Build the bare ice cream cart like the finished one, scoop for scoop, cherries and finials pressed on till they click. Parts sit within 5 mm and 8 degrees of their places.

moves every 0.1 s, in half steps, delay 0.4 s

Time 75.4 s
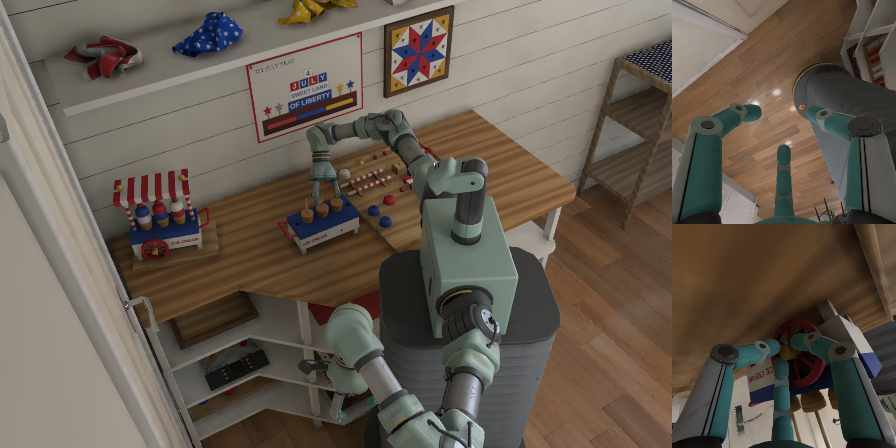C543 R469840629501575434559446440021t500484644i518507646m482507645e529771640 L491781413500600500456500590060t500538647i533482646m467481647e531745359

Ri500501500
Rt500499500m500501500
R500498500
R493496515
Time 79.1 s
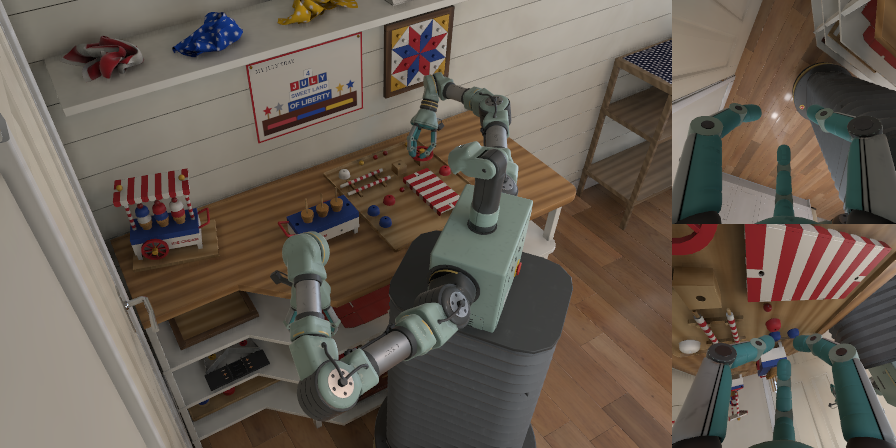C543 R550817670471575441525446419026t500479647i518510647m482511647e606765646 L470781461500600500502500600060t500538647i533482646m467481647e481745395

R505490504511498509500t500498500i502502500m498501500
R507482510523494522500
R511480523541490534500i502501500
R517482534552488544500
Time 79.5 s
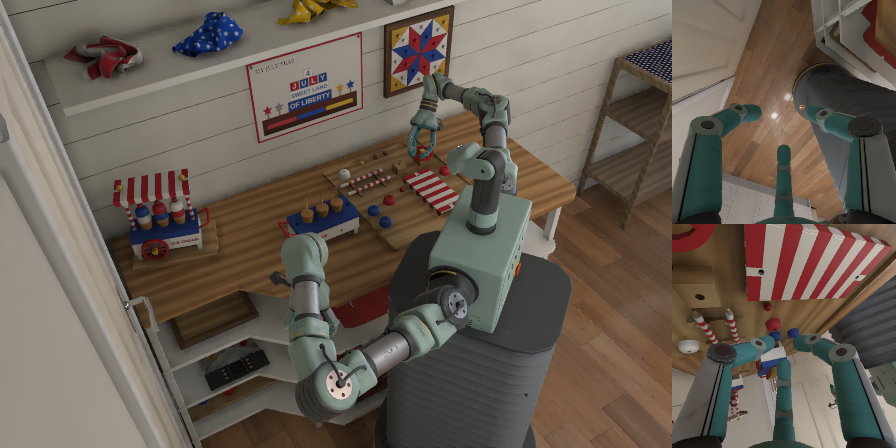C543 R549817669471575441525446419026t500479647i518510647m482511647e606765646 L469781461500600500502500600060t500538647i533482646m467481647e481745395

R521490545564486547500
R521496549569484547500
R520502551575484543500
R520506551576484540500
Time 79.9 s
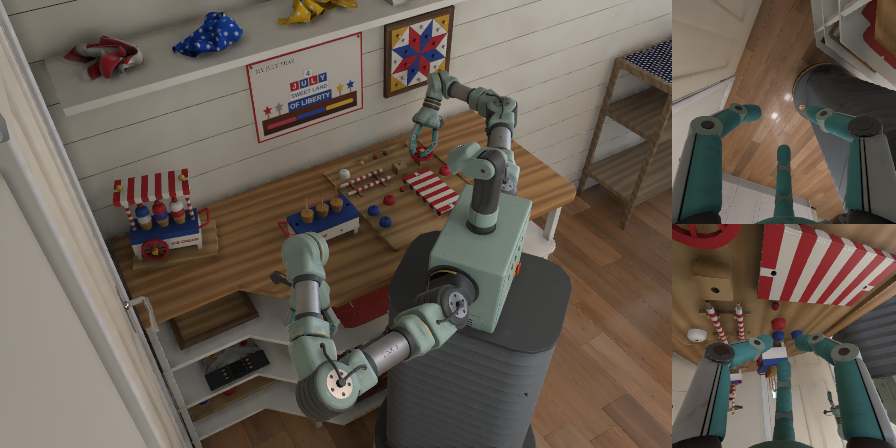C543 R550816672465579449532460414030t500477647i520512647m480511647e611765645 L469781461500600500502500600060t500538647i533482646m467481647e481745395

R519510550579484534500
R519512550581484531500e571556456
R519516550583484525500e565556455
R518518548583486521500e559560454
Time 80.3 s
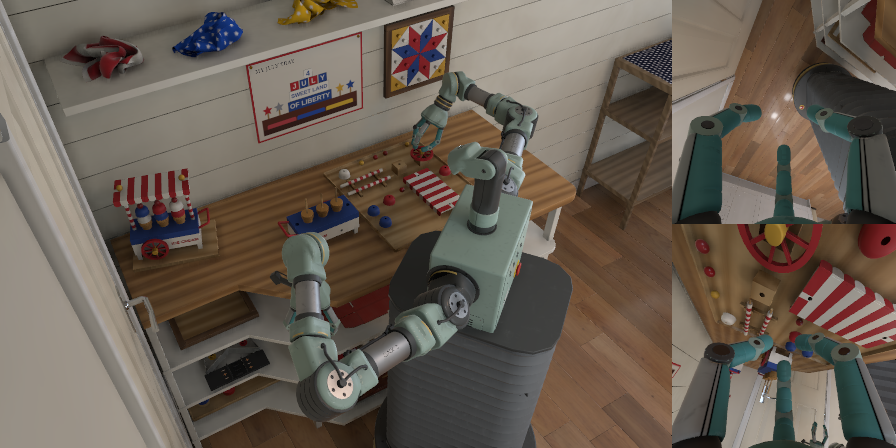C543 R553816680448582475545501411030t500477647i520512647m480512647e625771640 L470781461500600500502500600060t500538647i533482646m467481647e481745395

R518522546584488514500e552562454
R516526542583490512500
R514526537575492508500
R509526528566494504500
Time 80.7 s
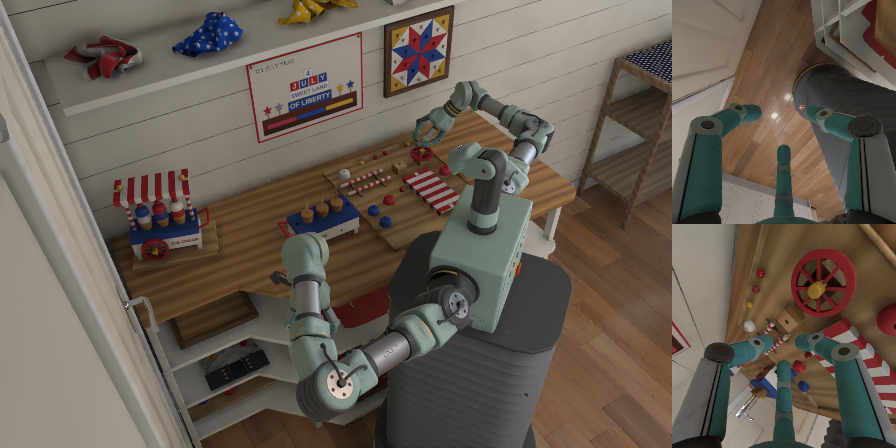C543 R555818689436577504549544425030t500477647i520511647m480512647e637779634 L470781461500600500502500600060t500538647i533482646m467481647e481745395

R508522517550496501500
R505518509538498500500
hold
hold
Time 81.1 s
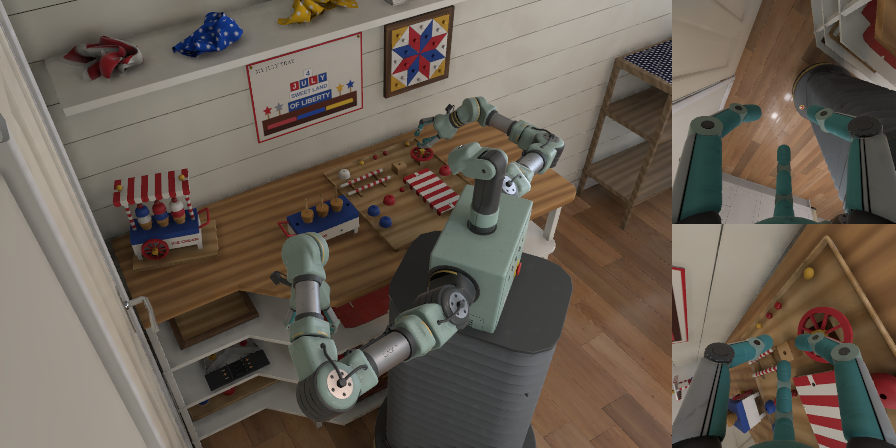C543 R558822697431566531549573453030t500477647i520511647m480512647e644788627 L470781461500600500502500600060t500538647i533482646m467481647e481745395

hold
hold
hold
hold
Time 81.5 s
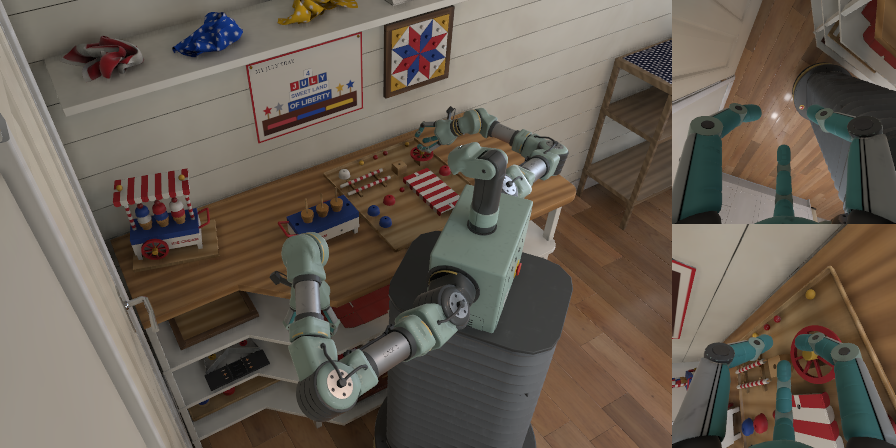C543 R558825699431558542549581469030t500477647i520511647m480512647e647792623 L469781461500600500502500600060t500538647i533482646m467481647e481745395

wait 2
R503504497502500501500
R504510495
R506516496503500503500
R504518495
R503526497e498520495
R503534497e495520496
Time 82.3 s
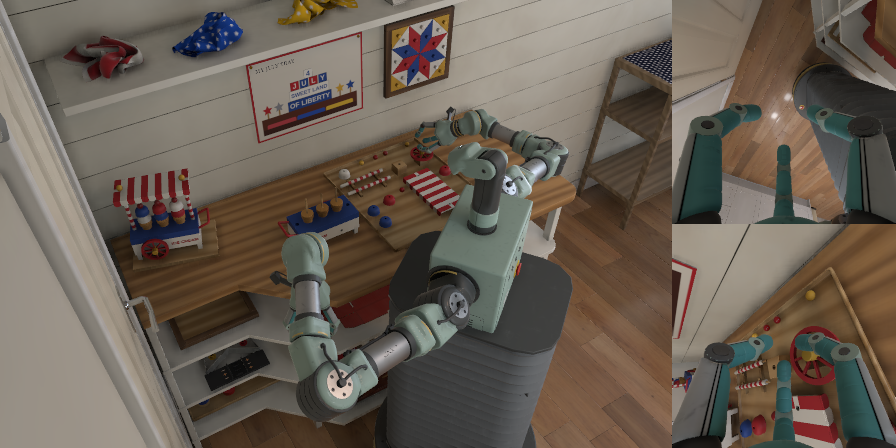C543 R558826699431558543549581469030t500477647i520511647m480512647e648793623 L469781461500600500502500600060t500538647i533482646m467481647e480745395

R503532499
R501526498
R501514498
hold
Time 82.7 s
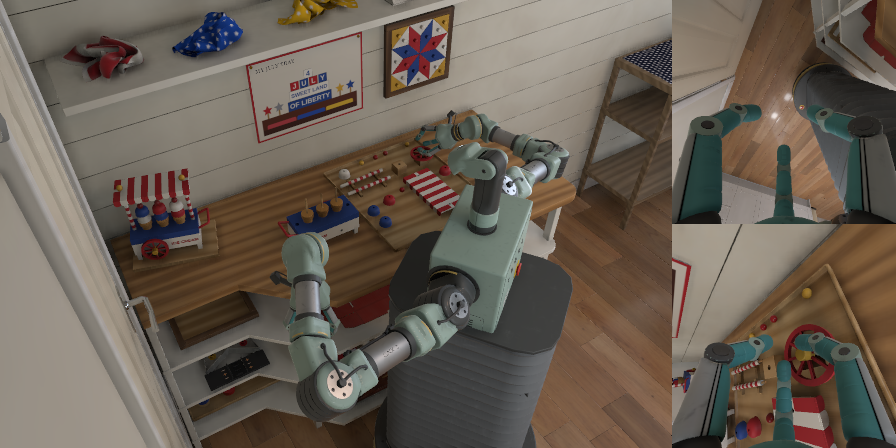C543 R559829699430557544548582470030t500477647i520511647m480512647e648795622 L470781461500600500502500600060t500538647i533482646m467481647e481745395

hold
Rt500505500i496498500m504498500
hold
Rt500505500i496498500m504498500
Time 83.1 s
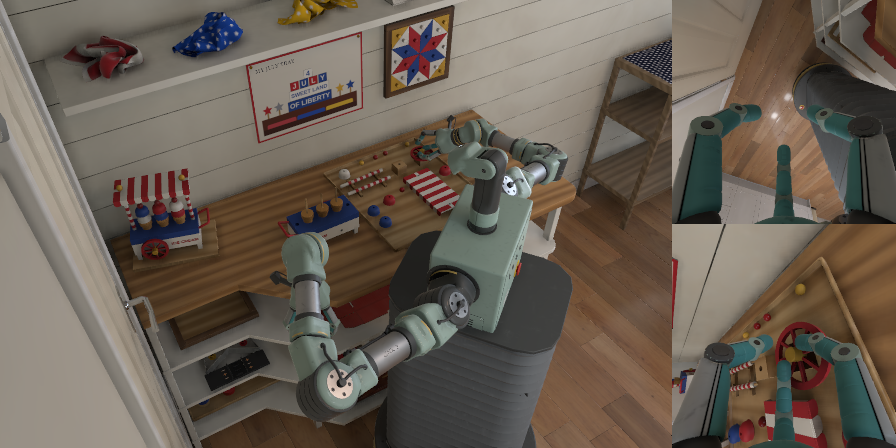C543 R559833699430556544548583470030t500477647i520511647m480512647e647797621 L469781461500600500502500600060t500538647i533482646m467481647e481745395

Rt500505500i495497500m504497500
Rt500503499i497498499m503498499
Rt500505497i493496496m507496496
Rt500508495i488494493m512494493
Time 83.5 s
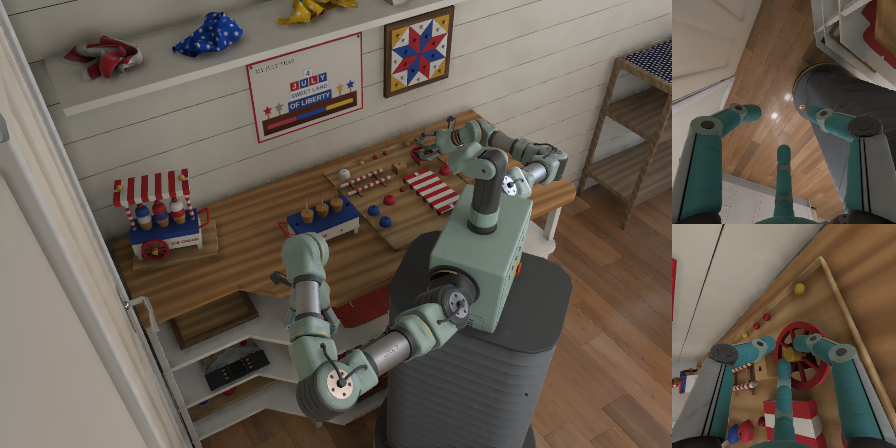C543 R559834699430557544548582470023t500481647i517510647m483510647e647797621 L469781461500600500502500600060t500538647i533482646m467481647e481745395

Rt500508496i487494493m513493493
Rm512495494
hold
hold
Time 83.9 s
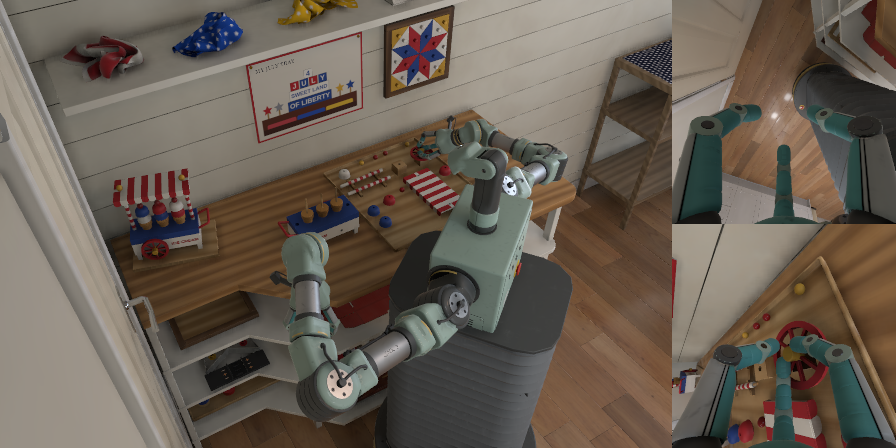C543 R559834699430557544548582470015t500486645i515507646m485507646e647797621 L469781461500600500502500600060t500538647i533482646m467481647e481745395

R501474498
R501454498
R495436496501500498500
R489430491502496496500e499472513
R462432473503484488500e486464525
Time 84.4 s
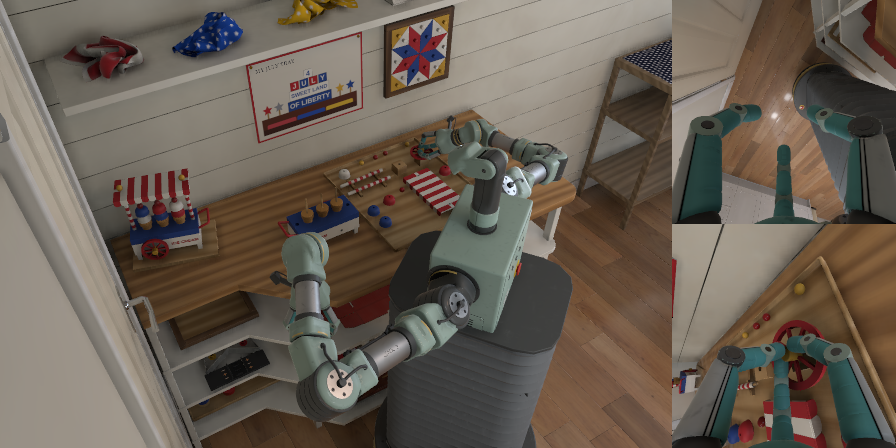C543 R559834699430557544548582470009t500493642i514504645m486504645e647797621 L469781461500600500502500600060t500538647i533482646m467481647e481745395

R436436457507472479500
R409438436512458470500
R396442421514452465500
R389448407516446461500
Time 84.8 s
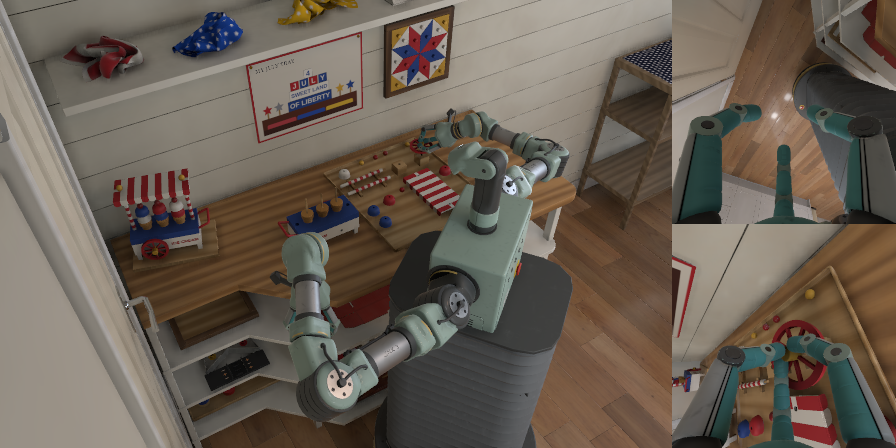C543 R558825698430557543549582471009t500493642i514504645m485504645e648794622 L470781461500600500502500600060t500538647i533482646m467481647e481745395

R388452400517444459500
R391458392518442456500
R396462386521440455500
R401468380524438454500
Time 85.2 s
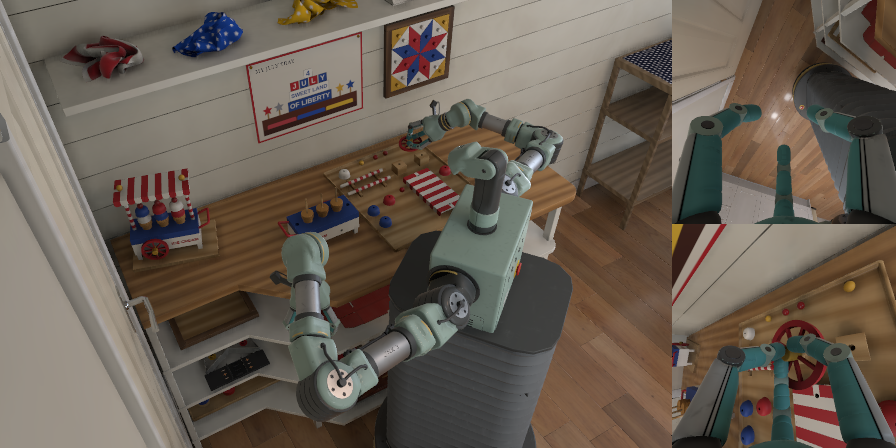C543 R545817689432566532565575487009t500493642i514504645m485504645e643785628 L469781461500600500502500600060t500538647i533482646m467481647e480745395

R406472375524438454500
R413476369526436453500e373426541
R417478365526434453500
R425482362529432452500
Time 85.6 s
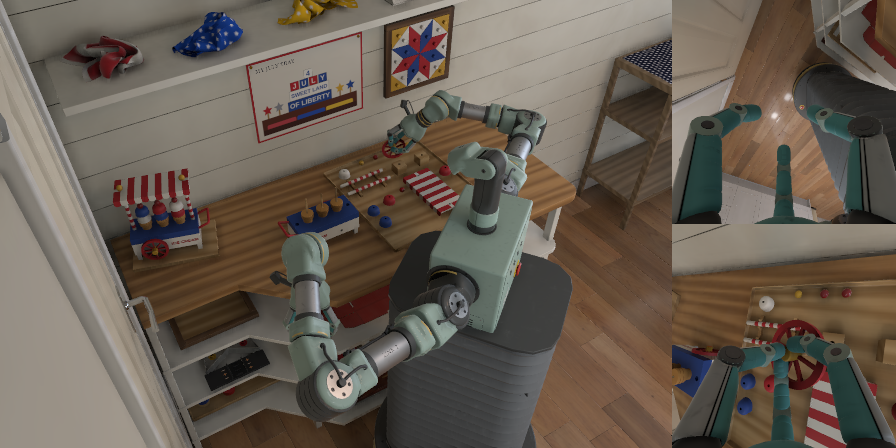C543 R528811673441578520580557516009t500493642i514504645m485504645e631774637 L469781461500600500502500600060t500538647i533482646m467481647e481745395

R431484358532432451500
R438490357535430452500m512498495
R444492353537430453500
R451496354539428454500
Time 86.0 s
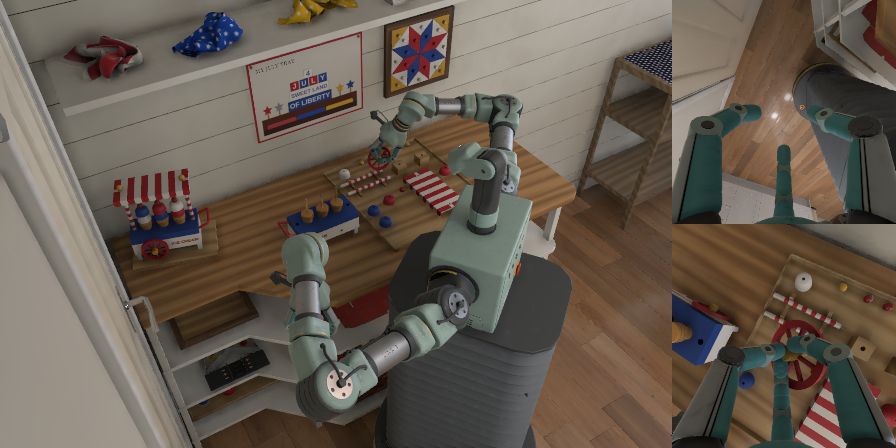C543 R515808653456589513580532550009t500493642i514504645m485504645e613764644 L469781461500600500502500600060t500538647i533482646m467481647e481745395

R455500354539428454500e315404448
R461506354540428457500
R465512356541428459500
R471520357540428461500
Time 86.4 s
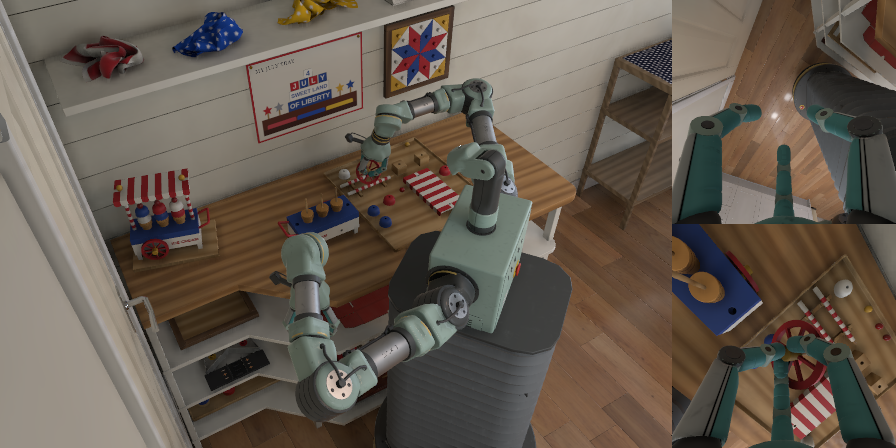C543 R505807632474595518560501580009t500493642i514504645m485504645e590750646 L469781461500600500502500600060t500538647i533482646m467481647e481745395

R474528360541426464500 L503498499
R479542365542424466500
R482558373543424469500
R484586396539430474500
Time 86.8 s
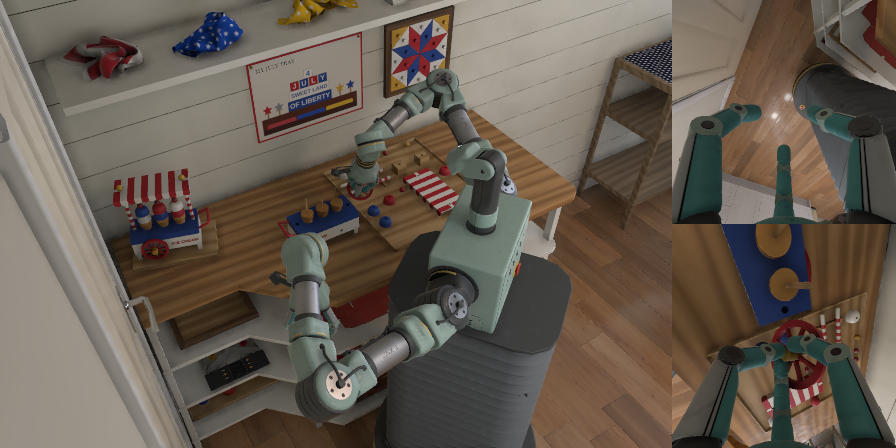C543 R499808610487594531523472593009t500493642i514504645m486504645e562736637 L469781461500600500502500600060t500538647i533482646m467481647e481745395

R484608424534438478500
R486614463525454485500
R487608494516470490500
R490584513
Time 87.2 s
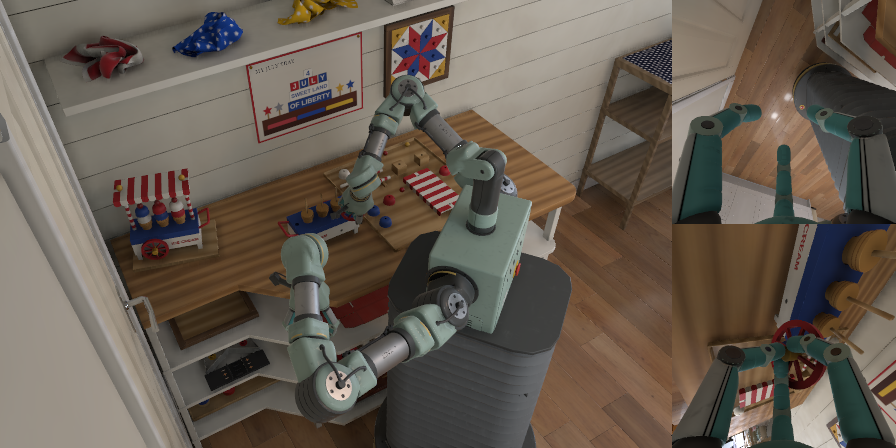C543 R495815590488587547480451585009t500493642i514504645m486504645e535729619 L469781461500600500502500600060t500538647i533482646m467481647e481745395

R493560519503492499500
R498534514
hold
hold
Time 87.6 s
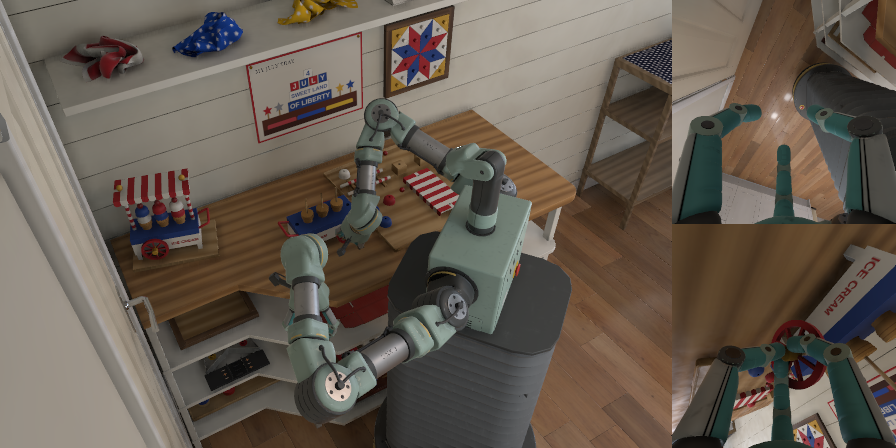C543 R492832584484581556457443570009t500493642i514504645m486504645e517737603 L469782460500600500502500600060t500538647i533482646m467481647e481745395

hold
hold
hold
hold
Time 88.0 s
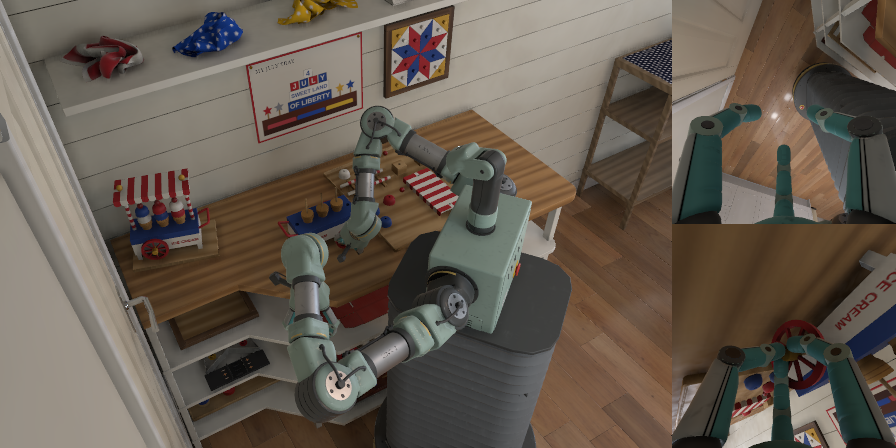C543 R491838586482581556455443569009t500493642i514504645m486504645e515742603 L469781461500600500502500600060t500538647i533482646m467481647e481745395

hold
R505498504
hold
hold
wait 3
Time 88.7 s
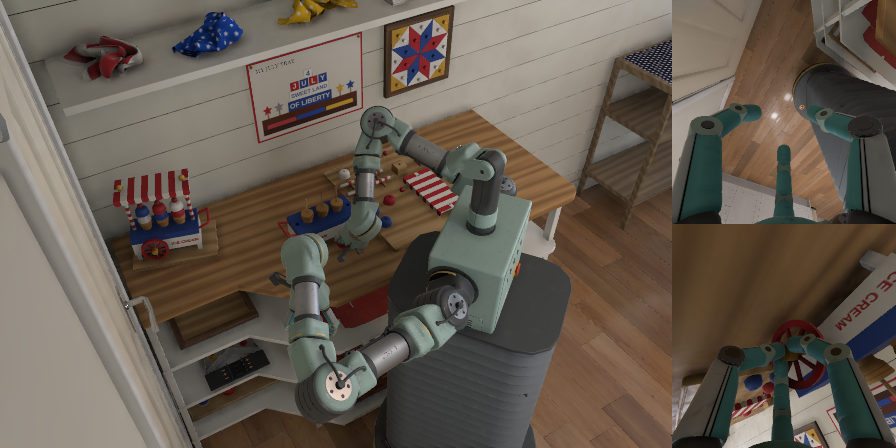C543 R491838586482581556455443569009t500493642i514504645m486504645e515743603 L469781461500600500502500600060t500538647i533482646m467481647e481745395

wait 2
R503502503498498499500
R504506506
R505508509
R503506508498498499500
hold
R503500503
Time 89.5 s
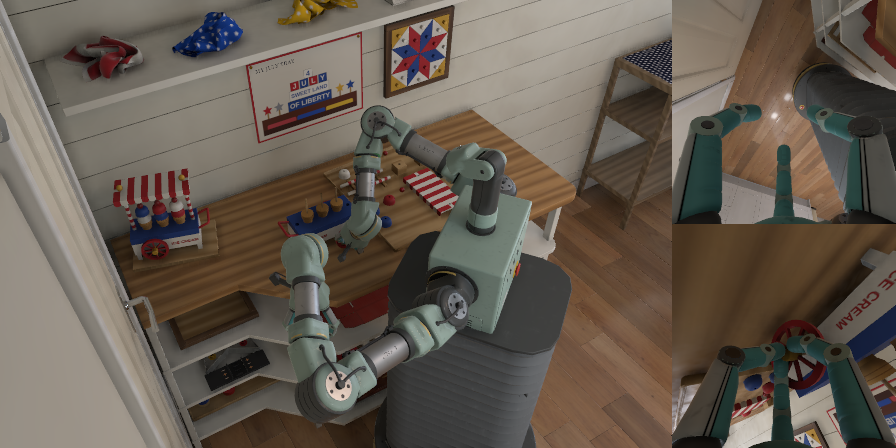C543 R491838587482581555455443569009t500493642i514504645m486504645e515743604 L469781461500600500502500600060t500538647i533482646m467481647e481745395

Ri488498495
hold
hold
R502498501
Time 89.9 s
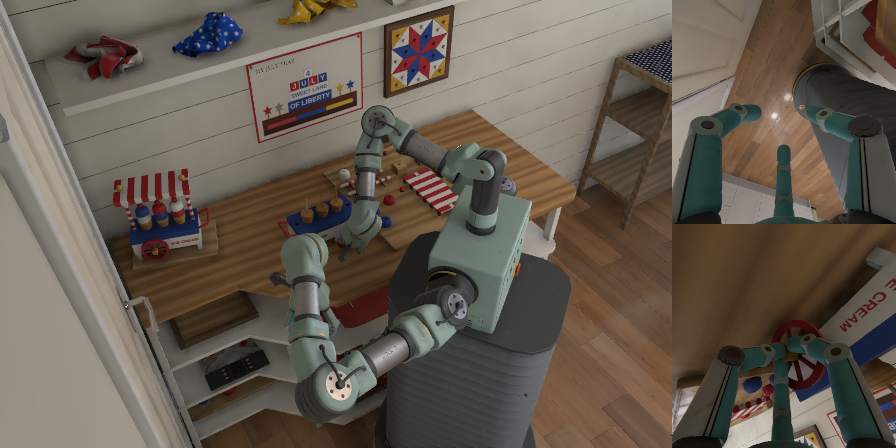C543 R492839588482582554454444569009t500493642i514504645m486504645e516743605 L469781461500600500502500600060t500538647i533482646m467481647e481745395

Rm513498494
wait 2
R501496503500498500500
R499496506
R498496510
R497498512
R497498512
R497498512
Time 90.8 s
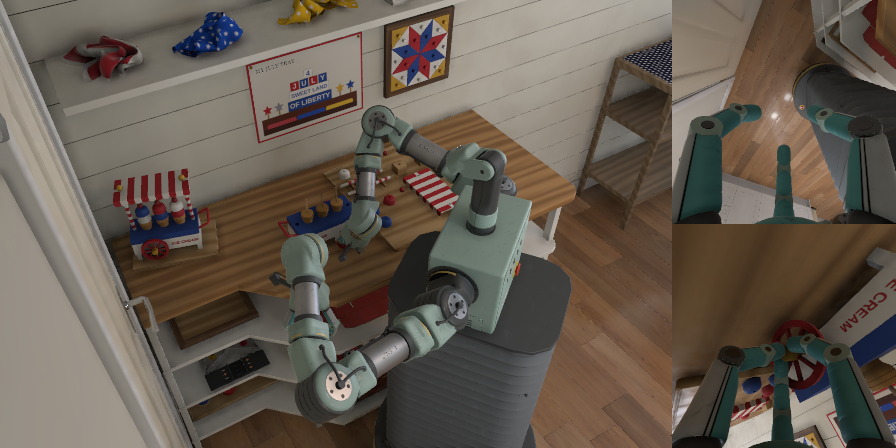C543 R491839588482582554453444569009t500493642i514504645m486504645e516744605 L469781461500600500502500600060t500538647i533482646m467481647e481745395

hold
hold
hold
R502498501
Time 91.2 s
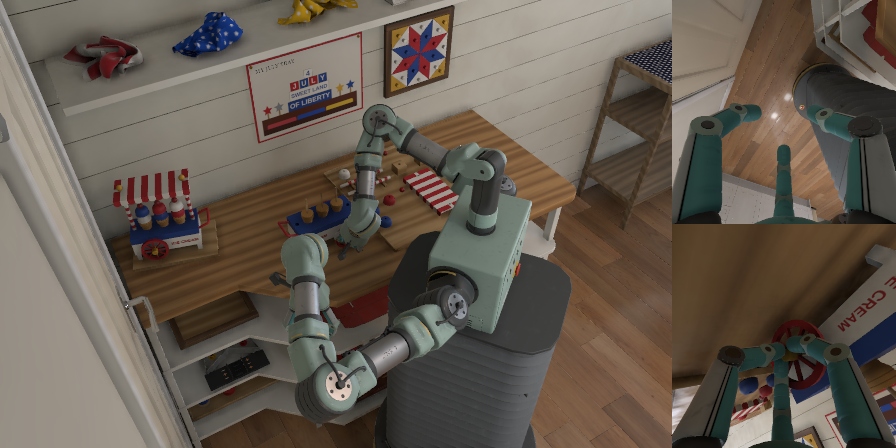C543 R491839589482582554453444568009t500493642i514504645m486504645e517743606 L469781461500600500502500600060t500538647i533482646m467481647e481745395

hold
hold
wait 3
R498498508502500501500
R495500515504500502500
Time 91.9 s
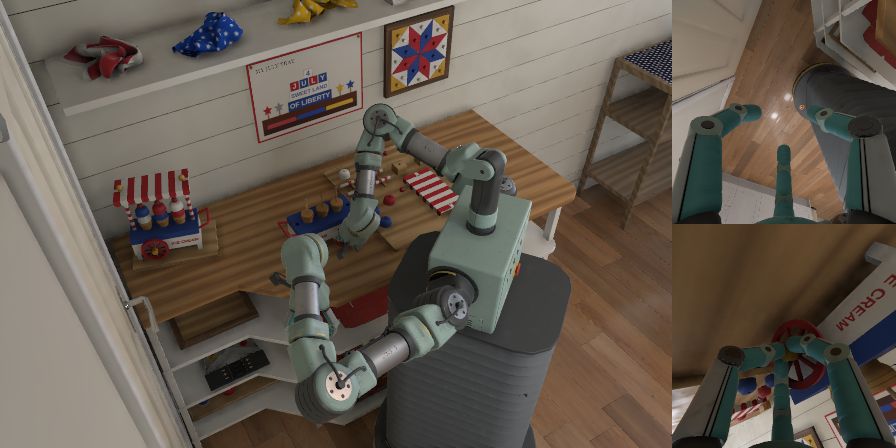C543 R490839590482582554453444568009t500493642i514504645m486504645e517743607 L469781461500600500502500600060t500538647i533482646m467481647e481745395

R493500521
R493500521504500502500
R494500517504500502500
R496500514i491498496m509498496
R498498510i497500499m503499499
Rt500499500i501501500m499500500
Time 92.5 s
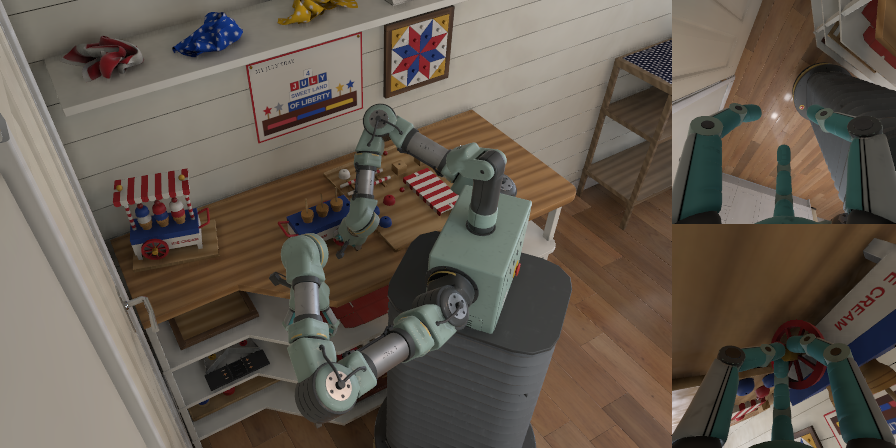C543 R489840592481581555453443568009t500493642i514504645m486504645e517743607 L469781461500600500502500600060t500538647i533482646m467481647e481745395

R501498503t500498500i502501500m498501500
Rt500496500i502502500m497502500
Rt500496500i502502500
hold
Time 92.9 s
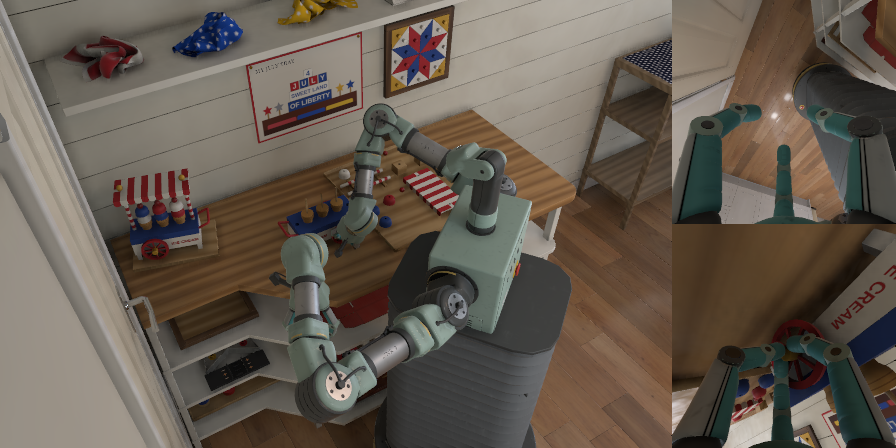C543 R488840594481580557453442567009t500493642i515504645m485504645e518743608 L469781461500600500502500600060t500538647i533482646m467481647e481745395

Rt500494503i501503501m499503501
Rt500492504i501503501m499504501
Rt500492503i501504501m499504501
Rt500495502
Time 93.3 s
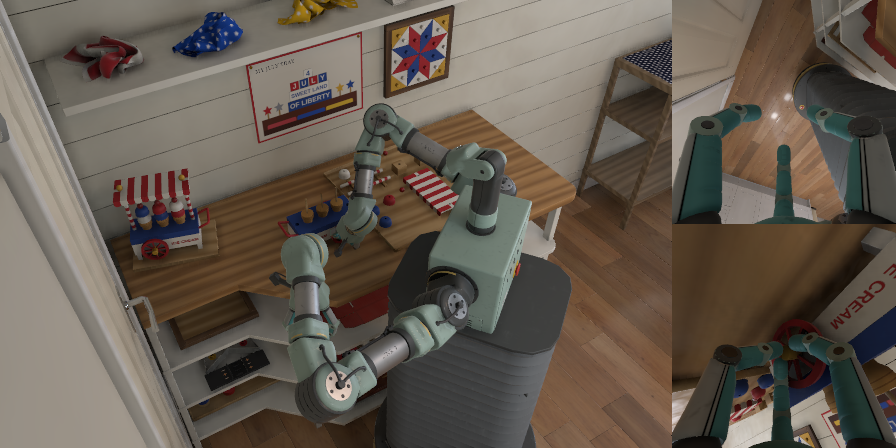C543 R488840594481580557454442567015t500489642i517506645m482505645e518743608 L469781461500600500502500600060t500538647i533482646m467481647e481745395

Rt500497501
Rm500501501
hold
hold
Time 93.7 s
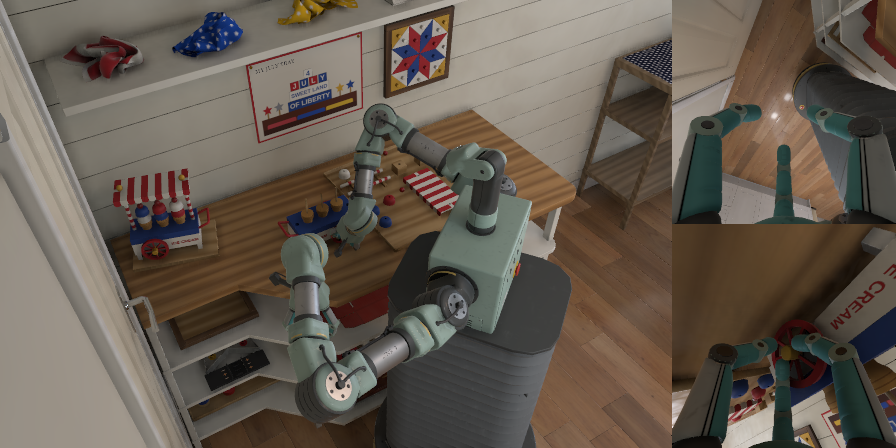C543 R488840594481580557454442567024t500481645i518509646m482509646e518743608 L469781461500600500502500600060t500538647i533482646m467481647e481745395

hold
R512498484
R521494470499500502500t500495500i504503500m496502499
R528472464492504503500t500487500i511507500m489507499
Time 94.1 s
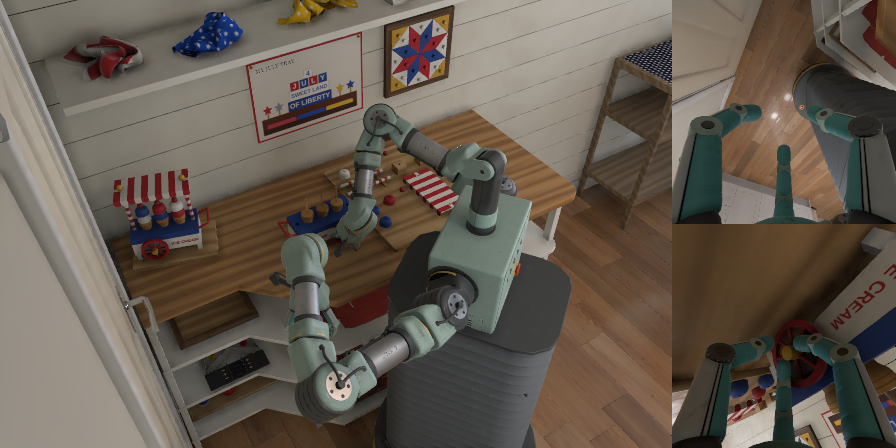C543 R488840594481580557454442567027t500479646i518510646m481511647e518743608 L469781461500600500502500600060t500538647i533482646m467481647e481745395

R529444471483510503500t500487500i512507500m489507500
R534414498474518503500
R542396528468524503500
R550398563463528503500m498501500e649454622
R556410590460530501500e673474631
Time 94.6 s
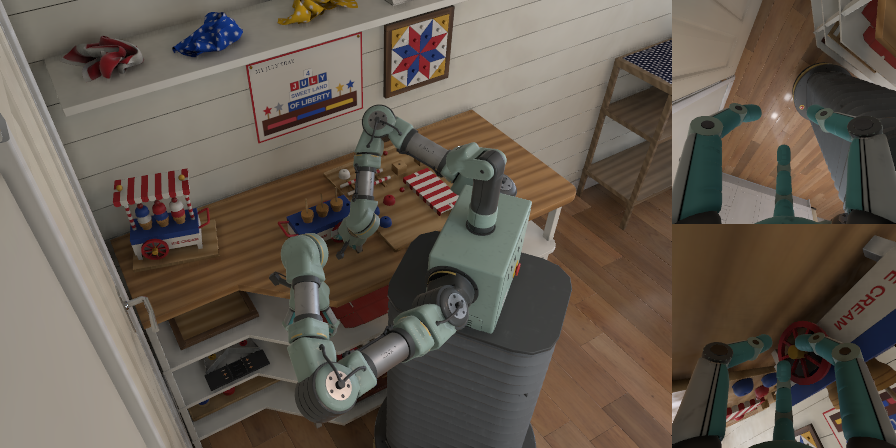C543 R490839591481580556454442567036t500473646i522513646m478512646e517743606 L469781461500600500502500600060t500538647i533482646m467481647e481745395

R556436612460532501500
R555458624460532501500
R552486630461532499500
R550510631461532498500e651568578
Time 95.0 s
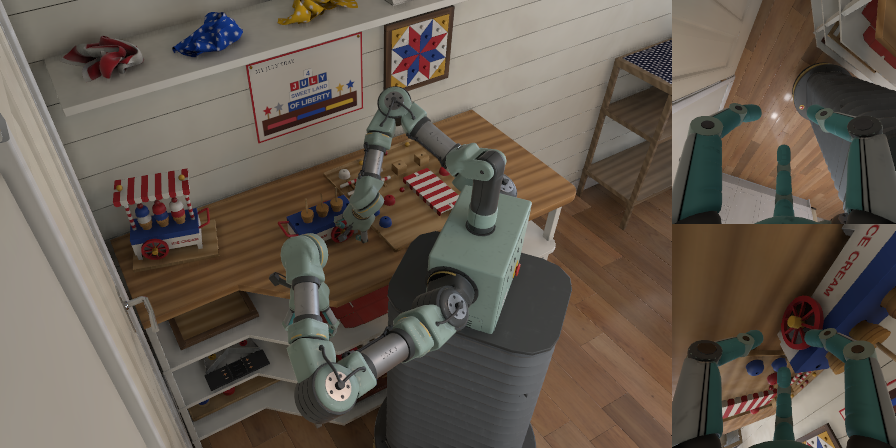C543 R495826592485588546463452579054t500465646i531518646m470517647e531734617 L469781460500600500502500600060t500538647i533482646m467481647e481745395

R545540622462532496500e621586562
R539566611465534495500e588594547
R531580585468530494500e554584531
R521584560474526495500e528566520
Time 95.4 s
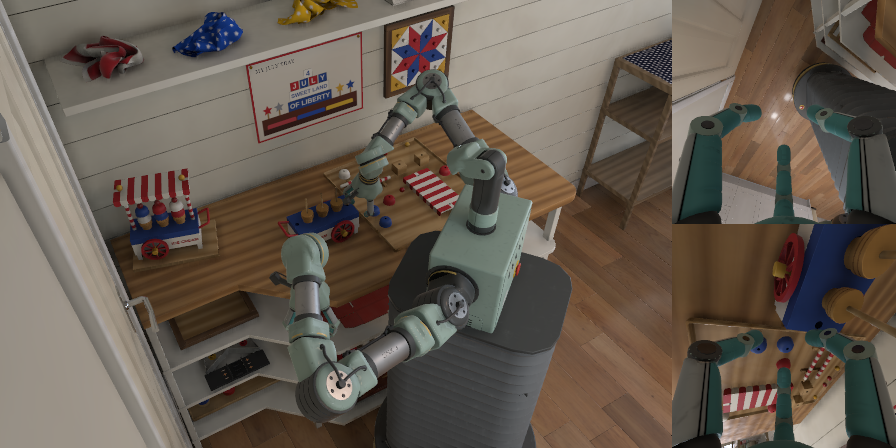C543 R504818610491596528478471593055t500465646i531518646m469518647e559735636 L469781461500600500502500600060t500538647i533482646m467481647e481745395

R513572535480520495500e508548510
R508556517486514496500e497534505
Re492524503
R502514501
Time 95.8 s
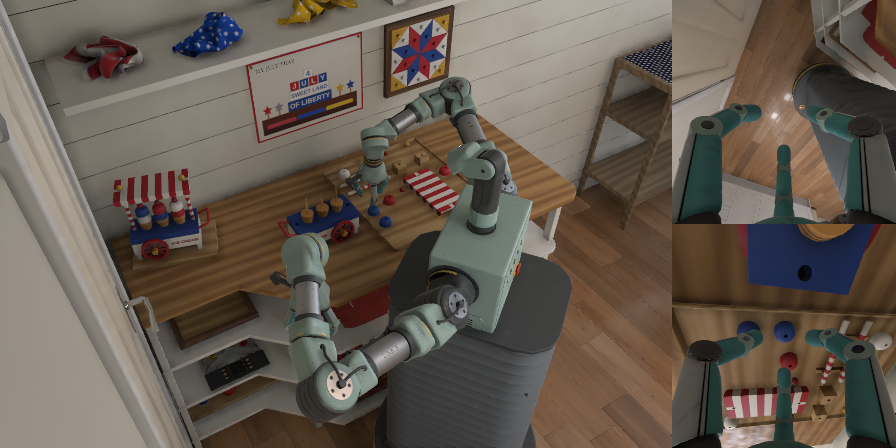C543 R510826626496599510494490599055t500465646i531518646m469518647e575748644 L469781461500600500502500600060t500538647i533482646m467481647e481745395

hold
hold
hold
hold
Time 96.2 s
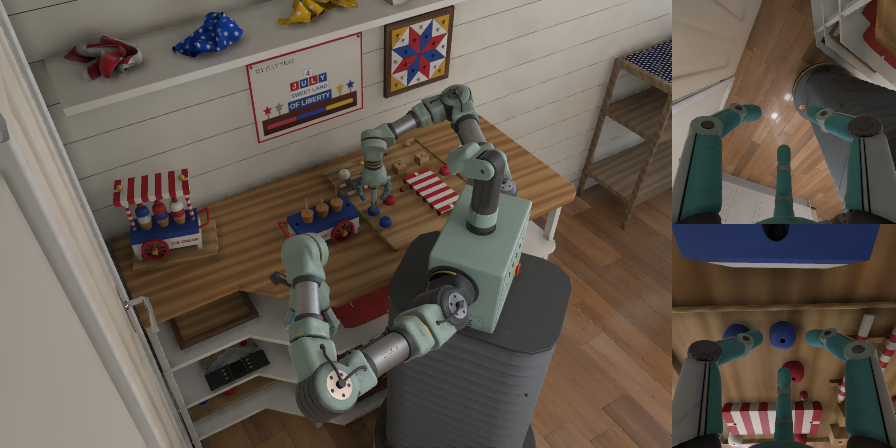C543 R511836631499600500502500600055t500465646i531518646m469518647e577755646 L469781461500600500502500600060t500538647i533482646m467481647e481745395

hold
hold
R502498496
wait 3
R501510498500502500500
R502522496
